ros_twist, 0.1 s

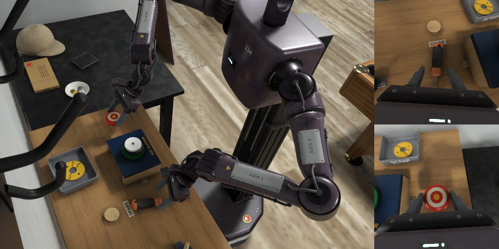R 529 -146 60, 57 10 -82, 17 -99 0, 67. L 467 228 46, 53 -8 -85, -15 -99 0, 60. Base. Camera 681 708 1047, -32 -57 -76, -93 36 12

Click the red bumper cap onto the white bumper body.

right_twist: {linear: {x: -0.040, y: 0.069, z: 0.145}, angular: {x: 0.01, y: -0.01, z: 0.19}}
right_gripper: {position: 0.057}
left_twist: {linear: {x: -0.052, y: 0.003, z: 0.126}, angular: {x: 0.00, y: 0.00, z: 0.00}}
left_gripper: {position: 0.060}
cmd_vel: {linear: {x: 0.000, y: 0.000}, angular: {z: 0.00}}
